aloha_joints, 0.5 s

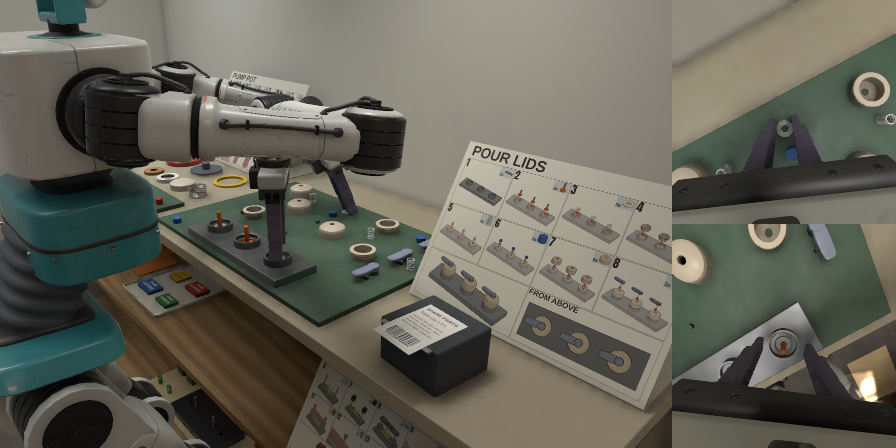R joints 82 34 -92 118 -99 87 -55, 360 -100 64, -1 0 -100, -65 -76 0, 68. L joints 82 7 -98 51 79 -58 28, 671 33 28, 35 -13 -93, -35 -94 0, 26. Torso joints 312. Base. Camera -210 -927 528, 61 70 -39, 75 -66 -1
[1.429, 0.120, -1.710, 0.884, 1.379, -1.013, 0.485, 0.20, 1.430, 0.590, -1.604, 2.068, -1.721, 1.526, -0.955, 0.53, 0.312, 0.000, 0.000, 0.000]

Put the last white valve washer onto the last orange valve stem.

[1.427, 0.119, -1.710, 0.881, 1.379, -1.012, 0.484, 0.15, 1.497, 0.532, -1.572, 1.859, -1.683, 1.568, -1.284, 0.53, 0.312, 0.000, 0.000, 0.000]
